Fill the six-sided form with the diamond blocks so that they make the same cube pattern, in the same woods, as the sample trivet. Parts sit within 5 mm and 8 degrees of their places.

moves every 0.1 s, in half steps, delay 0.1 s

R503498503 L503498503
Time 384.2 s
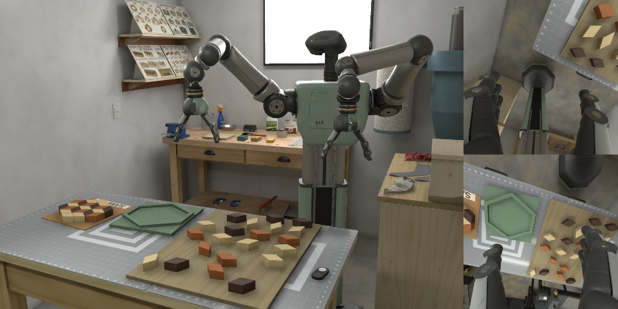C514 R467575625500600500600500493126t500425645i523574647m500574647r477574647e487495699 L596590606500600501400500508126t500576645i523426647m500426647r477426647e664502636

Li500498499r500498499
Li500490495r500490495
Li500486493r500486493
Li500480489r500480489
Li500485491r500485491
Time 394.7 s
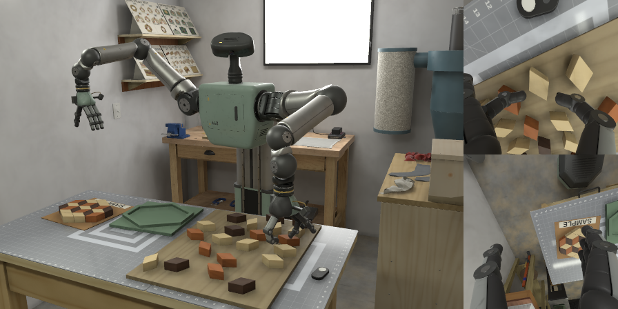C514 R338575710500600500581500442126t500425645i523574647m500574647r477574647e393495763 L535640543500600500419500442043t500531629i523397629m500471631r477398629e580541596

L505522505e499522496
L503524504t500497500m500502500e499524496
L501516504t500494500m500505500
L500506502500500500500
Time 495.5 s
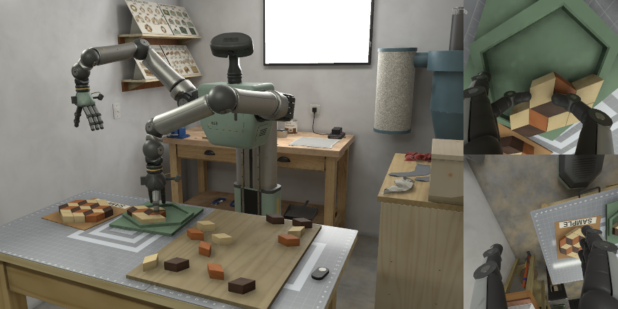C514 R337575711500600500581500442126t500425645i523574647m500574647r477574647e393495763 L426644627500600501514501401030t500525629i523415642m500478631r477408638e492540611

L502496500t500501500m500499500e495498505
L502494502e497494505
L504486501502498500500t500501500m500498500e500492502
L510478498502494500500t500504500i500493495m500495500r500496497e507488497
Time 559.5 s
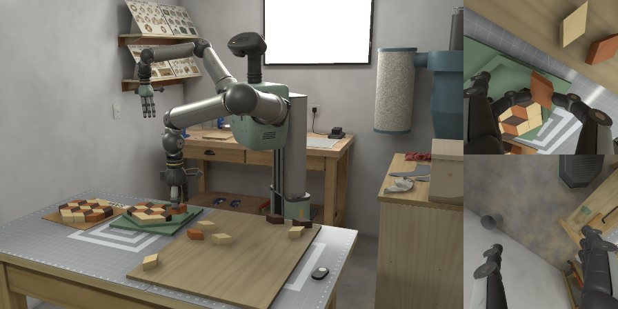C514 R387575800500600500533500406126t500425645i523574647m500574647r477574647e462495811 L448635607501600499502499400029t500526629i523415641m500479631r477411640e506536573

L496506516501486501500
L499502507
L501498501500498500500
hold
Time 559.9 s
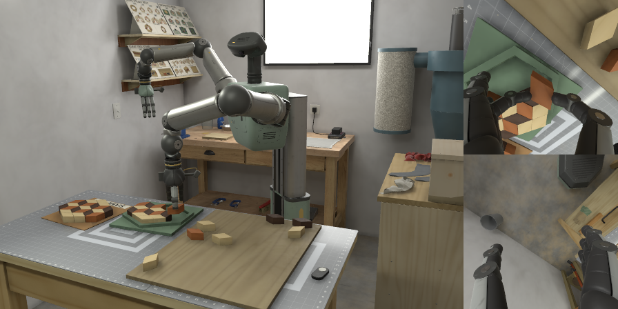C514 R387575800500600500533500406126t500425645i523574647m500574647r477574647e462495811 L446636612500600500514500401029t500526629i523415641m500479631r477411640e502537574

hold
hold
hold
L503500497
L504500496
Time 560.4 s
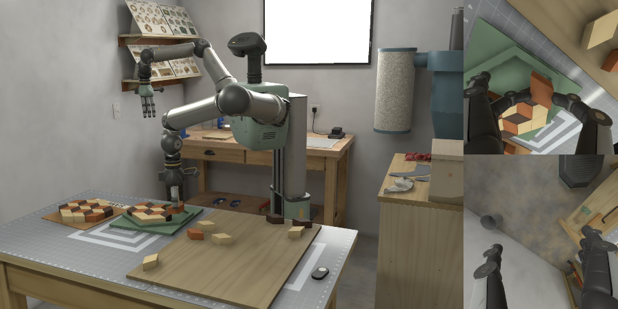C514 R387575800500600500533500406126t500425645i523574647m500574647r477574647e462495811 L446636612501600500514500401029t500526629i523415641m500479631r477411640e502537574

hold
hold
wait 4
L500502500501500501500
L499504499
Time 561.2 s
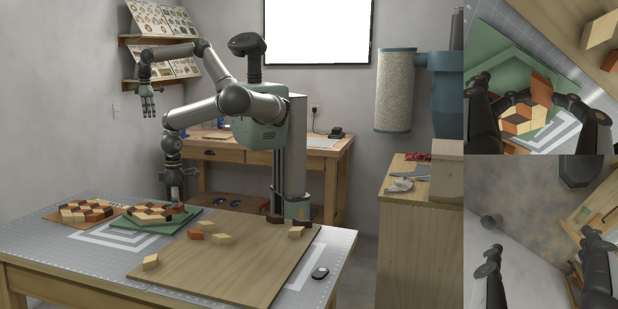C514 R387575800500600500533500406126t500425645i523574647m500574647r477574647e462495811 L446637612501600500514500401029t500526629i523415641m500479631r477411640e502537574

L499504499
L499504499503500500500
L500508500
L503514500
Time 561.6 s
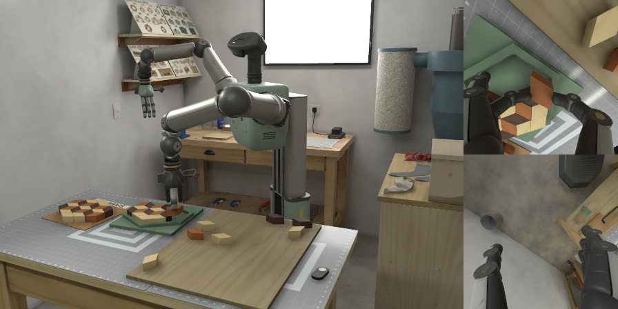C514 R387575800500600500533500406126t500425645i523574647m500574647r477574647e462495811 L445638612500600501514501401029t500526629i523415641m500479631r477411640e502538574

L501516501
L499514501
L499514501
L500516500
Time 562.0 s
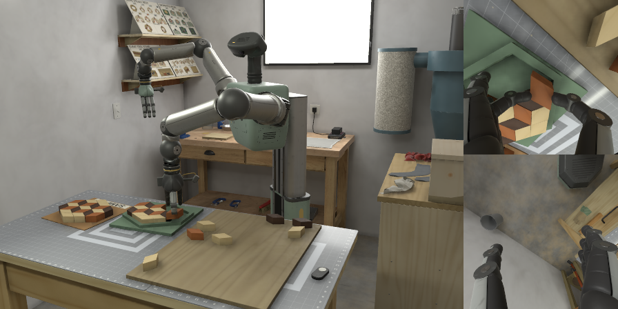C514 R387575800500600500533500406126t500425645i523574647m500574647r477574647e462495811 L444641612500600501514501401029t500526629i523415641m500479631r477411640e501540574

L501512499
L501508499
L501504499
hold
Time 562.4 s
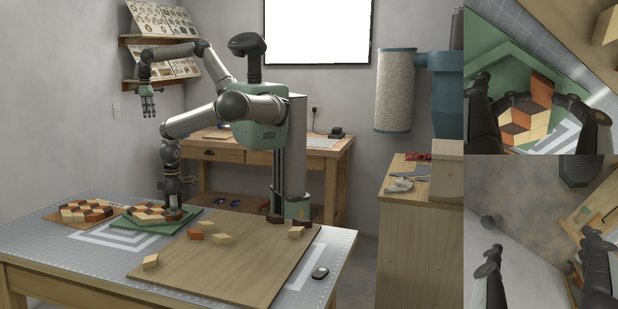C514 R387575800500600500533500406126t500425645i523574647m500574647r477574647e462495811 L444644612500600501514501401029t500526629i523415641m500479631r477411640e500541574

L503500500
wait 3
L501498499t500498500m500503499r500498499
Lt500501500m500501500r500499500
L501498499m500499500
L501494499
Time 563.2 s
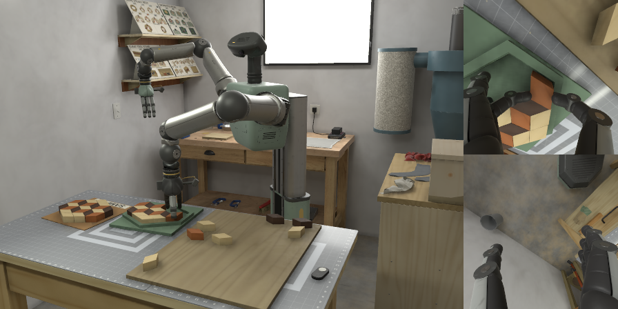C514 R387575800500600500533500406126t500425645i523574647m500574647r477574647e462495811 L444644612500600501514501401029t500526629i523415641m500479631r477411640e500542574

L503486497t500502500i500496498m500496500r500497498
L504478493499498501500t500505500i500490493m500493500r500491493
L503472477499494501500t500505500i500487491m500493500r500492494
L500468458500490500500i500489492r500495496
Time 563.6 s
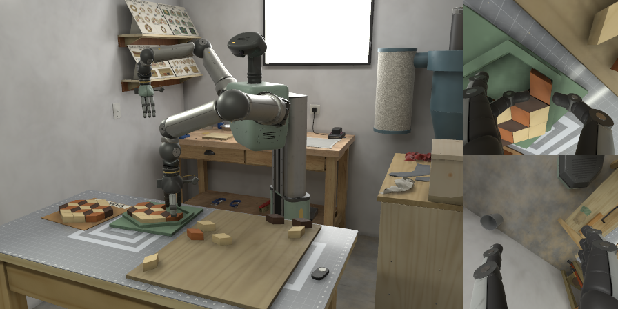C514 R387575800500600500533500406126t500425645i523574647m500574647r477574647e462495811 L444642611500600501515501401035t500528629i523411639m500475631r477410639e501541574

L498472431501488499500t500502500i500492494r500490492e525486491
L495476411500486500500
L495482397500486500500i500498498
L496488393499486499500i500499499
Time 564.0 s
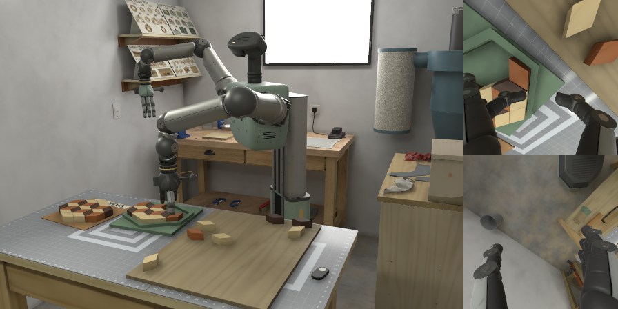C514 R387575800500600500533500406126t500425645i523574647m500574647r477574647e462495811 L443636597500600501523501403043t500531629i523399630m500471631r477402633e507538572

L495492391497486500500r500498498
L493494393499486501500
L495498391500486500500e492500503
L493500390499486499500r500498498
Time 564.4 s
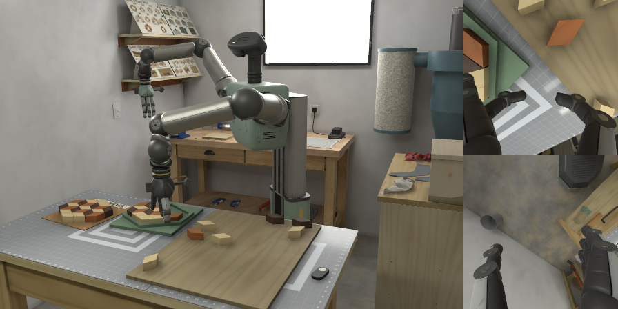C514 R387575800500600500533500406126t500425645i523574647m500574647r477574647e462495811 L441634574500600501533501406043t500531629i523398630m500471631r477399631e511539570

L492502391497486500500r500497497
L495506394497486500500
L495510400499486501500
L493514404499486501500
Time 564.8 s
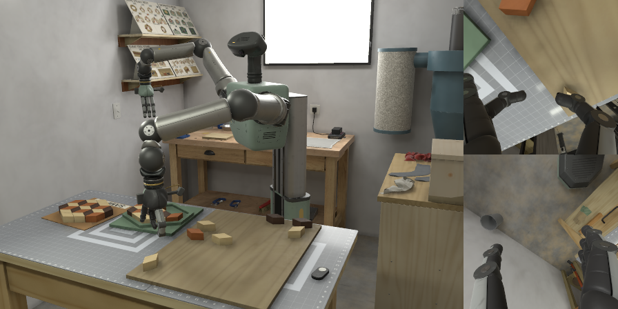C514 R387575800500600500533500406126t500425645i523574647m500574647r477574647e462495811 L439635550501600501543501410043t500531629i523398630m500471631r477400631e506541572

L495516422497488500500
L495514442497488500500
L498510465
L501508482499496501500
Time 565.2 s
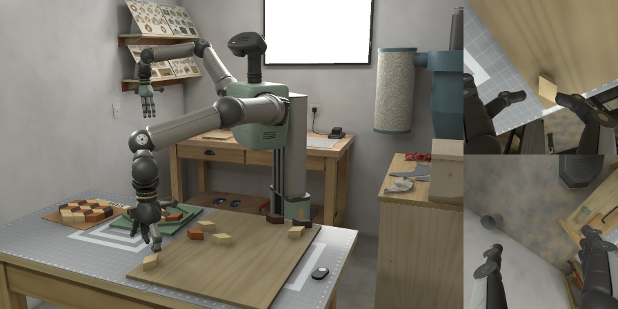C514 R387575800500600501533501406126t500425645i523574647m500574647r477574647e462495811 L437639532500600501551500414043t500531629i523398630m500471631r477400631e495547576

L503504491
hold
hold
L503498503
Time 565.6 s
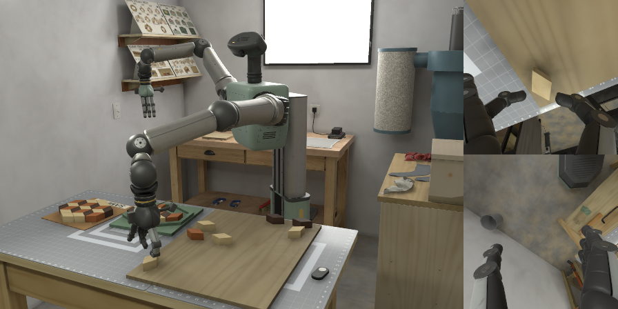C514 R387575800500600500533500406126t500425645i523574647m500574647r477574647e462495811 L437640529500600500553500415043t500531629i523398630m500471631r477400631e492549578

hold
hold
L504498504
hold
L504498504
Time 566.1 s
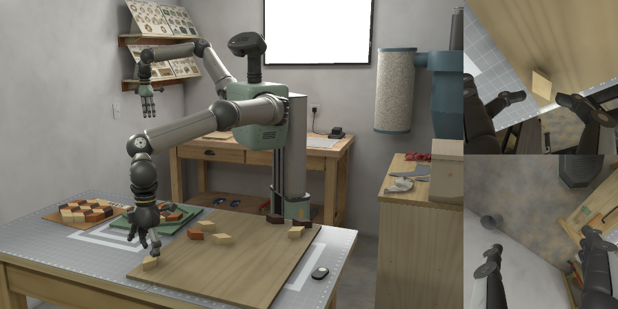C514 R387575800500600500533500406126t500425645i523574647m500574647r477574647e462495811 L437640530500600500553500415043t500531629i523398630m500471631r477400631e492549577

hold
hold
hold
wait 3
L503512500500498500500
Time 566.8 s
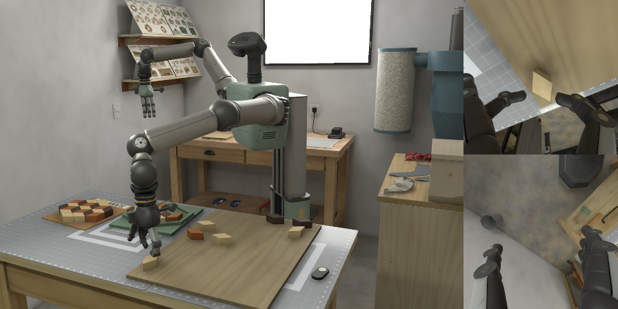C514 R387575800500600500533500406126t500425645i523574647m500574647r477574647e462495811 L437640530500600500553500415043t500531629i523398630m500471631r477400631e493549577

L503526497
L504530499
L503522500t500497500m500502500r500498498
L504512501t500494500m500506500
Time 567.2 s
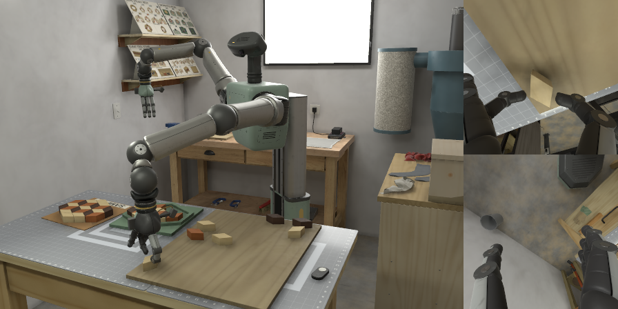C514 R387575800500600500533500406126t500425645i523574647m500574647r477574647e462495811 L437645529500600500554500416043t500531629i523398630m500471631r477400631e491552578

L504504501t500494500
L504500501m500506500
Lt500497500m500506500
Lt500502500m500501500
Lt500500499i500501501m500503498r500498498
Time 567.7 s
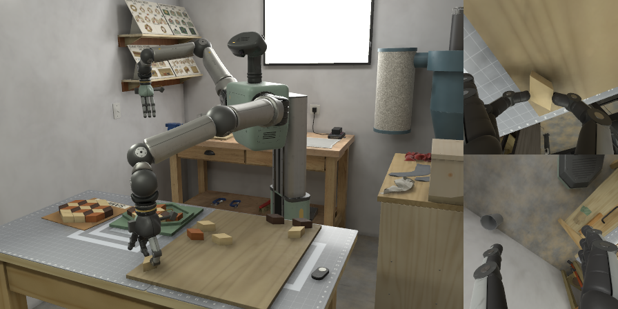C514 R387575800500600500533500406126t500425645i523574647m500574647r477574647e462495811 L437646529500600500554500416032t500526629i523398630m500477632r477401632e491553578

Lt500499498i500505504m500505497r500501501
Lt500497499i500506505m500506498r500503503
Lt500497499i500506505r500504503
Li500506505r500504503
Lt500497499i500506505r500504503
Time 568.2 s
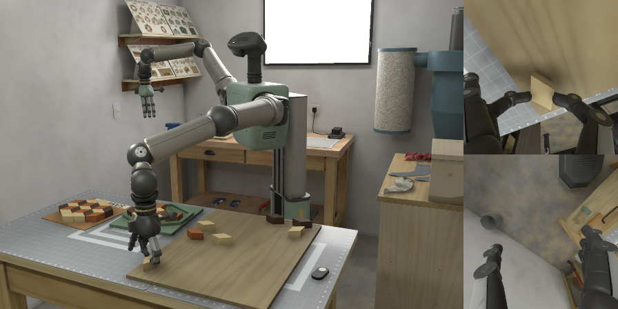C514 R387575800500600500533500406126t500425645i523574647m500574647r477574647e462495811 L437646529500600500554500416030t500527629i523403634m500479630r477404635e491553578

L503496503i500504503r500504503
L503490503i500501501
L503476503
L504460504t500496499
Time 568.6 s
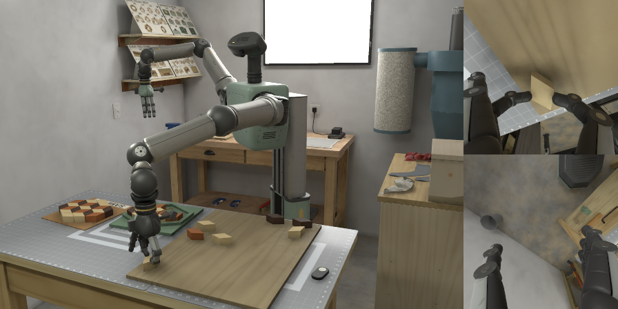C514 R387575800500600500533500406126t500425645i523574647m500574647r477574647e462495811 L437646529500600500554500416030t500526629i523408638m500479631r477408638e491553578

L504452510499504501500
L503452520499510499500
L499464538500520500500
L493476561500530500500
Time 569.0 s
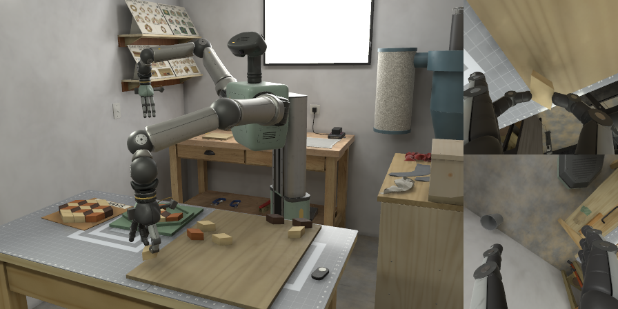C514 R387575800500600501533500406126t500425645i523574647m500574647r477574647e462495811 L437637531500600499551499414029t500526629i523408638m500479631r477409639e494547577

L492484582500534500500
L491486598500534500500e524474493
L492490605501534499500e516476498
L491492606501534499500
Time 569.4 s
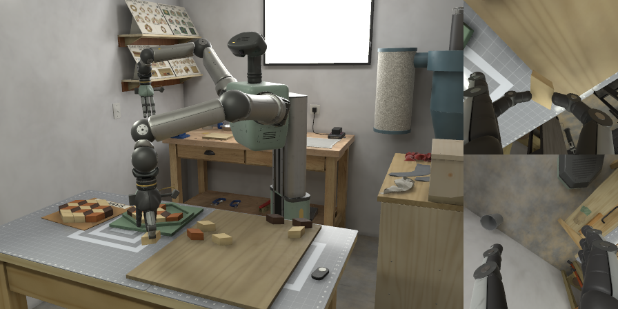C514 R387575800500600501533500406126t500425645i523574647m500574647r477574647e462495811 L435633547500600499529499404029t500526629i523408638m500479631r477409639e502540573

L488494606500534500500
L488494606500534500500
L490496605501534499500
L488496603503534500500e473488516
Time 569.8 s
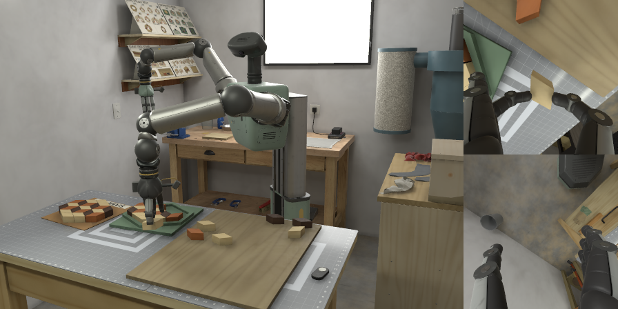C514 R387575800500600500533500406126t500425645i523574647m500574647r477574647e462495811 L433632570500600499504499400029t500526629i523408638m500479631r477409639e503537574

L491498603503532500500e470486519
L490498605500532500500
L490500602500534500500
L488502603500534500500
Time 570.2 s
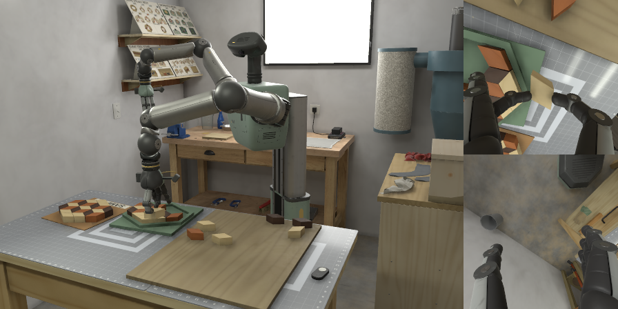C514 R387575800500600501533500406126t500425645i523574647m500574647r477574647e462495811 L430631593500600499479499402029t500526629i523408638m500479631r477409639e498534577

L490504605501534499500
L491504603501534499500
L490504605501534501500e449492543
L490506602501534501500e448492547
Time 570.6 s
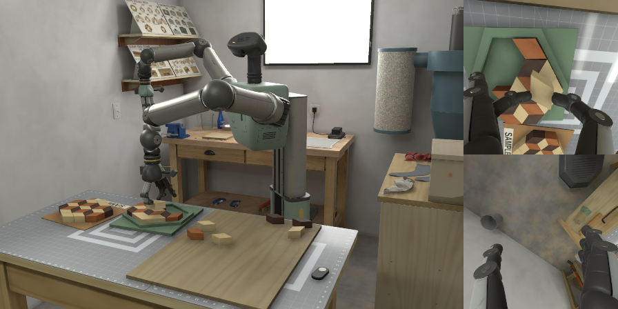C514 R387575800500600500533500406126t500425645i523574647m500574647r477574647e462495811 L427632616501600499454499411029t500526629i523408638m500479631r477409639e488534584

L491508598501534499500
L491510589501532499500
L495512574501532501500
L498510554501528501500
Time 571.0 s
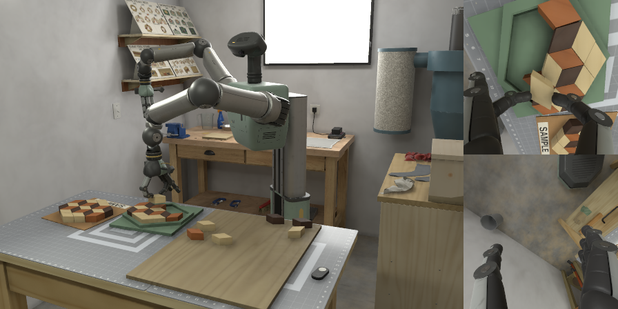C514 R387575801500600500533500406126t500425645i523574647m500574647r477574647e462495811 L425634637501600499433500425029t500526629i523408638m500479631r477409639e477533594

L499508533500520500500
L499506518500512500500
L501502507
hold
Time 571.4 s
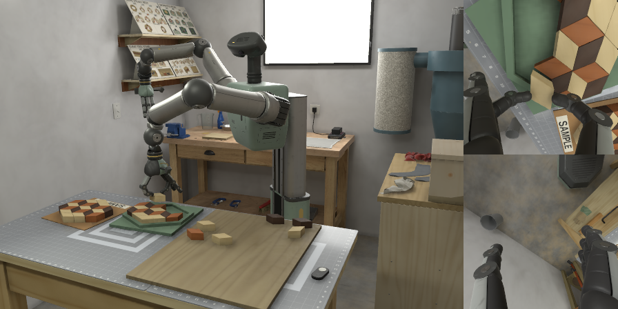C514 R387575800500600500533500406126t500425645i523574647m500574647r477574647e462495811 L424637646500600499422500437029t500526629i523408638m500479631r477409639e472534600

hold
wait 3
L501498496
hold
hold
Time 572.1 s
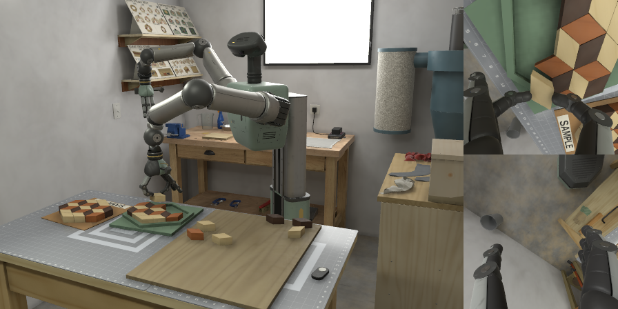C514 R387575800500600500533500406126t500425645i523574647m500574647r477574647e462495811 L423637646500600499422500437029t500526629i523408638m500479631r477409639e472534600

hold
Lm500506498
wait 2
L506502500
L508506500503500500500
L507506499
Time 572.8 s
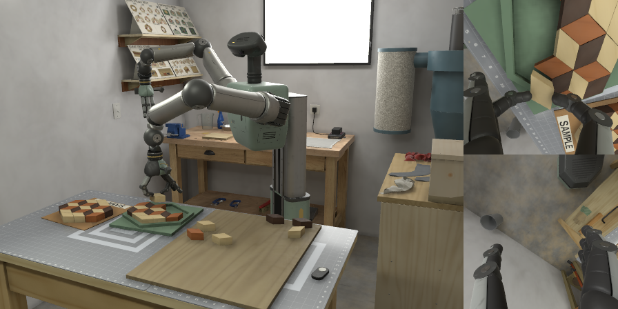C514 R387575800500600500533500406126t500425645i523574647m500574647r477574647e462495811 L424637646500600499422500437029t500526629i523408638m500479631r477409639e472534599

L506504497503500500500
L504508499
L504514499
L503514497
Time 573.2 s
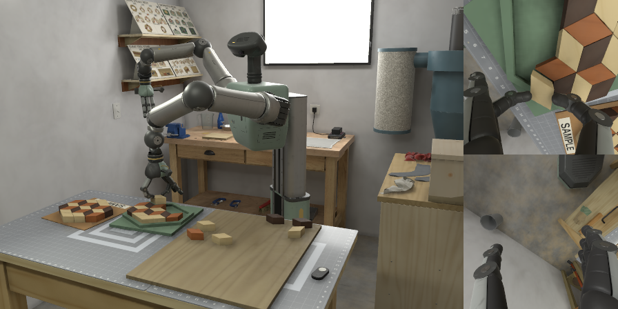C514 R387575800500600500533500406126t500425645i523574647m500574647r477574647e462495811 L424639646501600501422501437029t500526629i523408638m500479631r477409639e473535598

L501514496
L501514496
L503514497
L501512499
